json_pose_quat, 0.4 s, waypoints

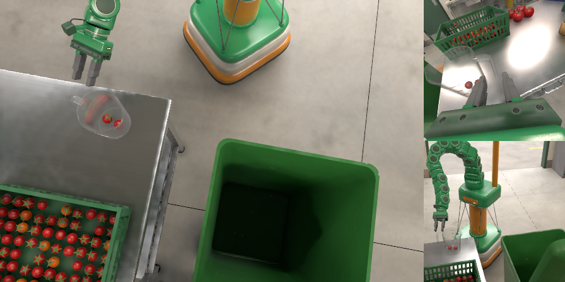R 734 188 118, 75 44 -49, 48 -88 -6, 35. Camera 630 661 983, -10 -14 -98, -82 57 0
{"arm": {"position": [0.734, 0.188, 0.118], "rotation": [0.148, -0.841, -0.198, -0.481], "gripper": 0.035}}

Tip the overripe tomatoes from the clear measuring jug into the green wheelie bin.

{"arm": {"position": [0.791, 0.223, 0.079], "rotation": [0.146, -0.841, -0.197, -0.482]}}
